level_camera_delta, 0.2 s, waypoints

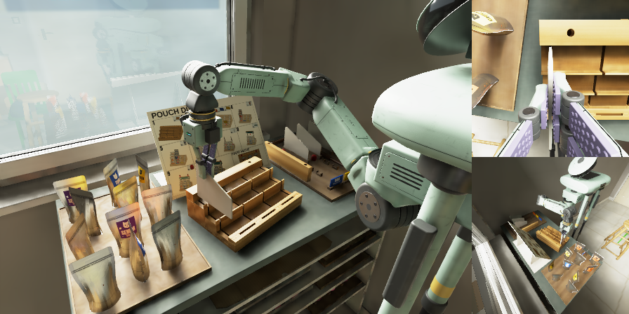R -82 397 653, -1 100 0, 72 1 69, 3. Base. Camera 585, 0 48 88, 100 0 0

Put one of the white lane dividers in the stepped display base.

R499524502500500500497 B500500500
